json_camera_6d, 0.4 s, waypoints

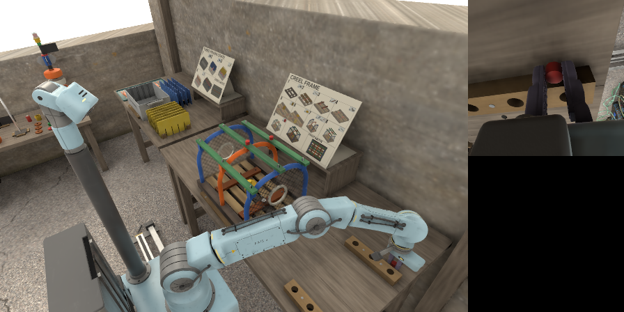R 554 368 979, 7 79 61, 54 48 -69, 16. Base. Camera 950, -8 -80 -60
{"arm": {"position": [0.554, 0.368, 0.979], "rotation": [0.838, -0.378, 0.393, 0.540, 0.481, -0.690], "gripper": 0.016}, "base": [0.000, 0.000, 0.000]}

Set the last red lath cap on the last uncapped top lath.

{"arm": {"position": [0.453, 0.257, 0.933], "rotation": [0.838, -0.377, 0.394, 0.541, 0.480, -0.690], "gripper": 0.000}, "base": [0.000, 0.000, 0.000]}
